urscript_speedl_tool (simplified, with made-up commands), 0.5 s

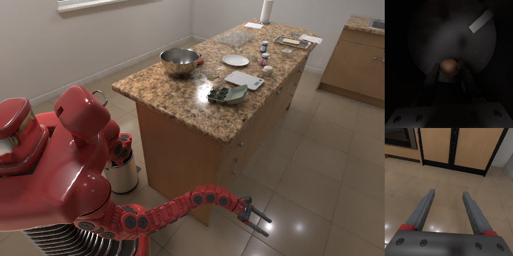R 369 971 478, 84 35 -41, -44 0 -90, 59. L -532 1507 1135, -1 100 -2, 94 1 34, 38. Camera 1602, 2 64 77, 100 -3 0

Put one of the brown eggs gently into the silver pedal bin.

right: speedl(in_tool([-0.003, 0.000, 0.000, 0.00, 0.00, 0.00]), a=5)
right: rq_move(66)
left: speedl(in_tool([0.000, 0.000, 0.004, 0.00, 0.00, 0.00]), a=5)
left: rq_move(144)
